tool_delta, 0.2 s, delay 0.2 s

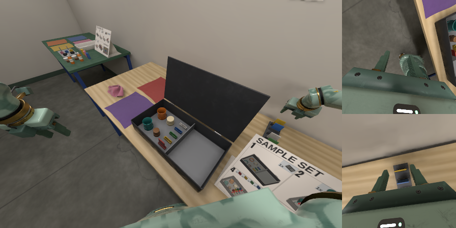R 672 479 431, 33 88 34, 73 -1 -69, 59. L -406 351 221, -2 99 17, 99 0 13, 50. Base. Head -12 48. Camera 612, 0 74 67, 100 0 0

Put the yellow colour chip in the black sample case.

R490502525500500501500 L500500500 B500500500
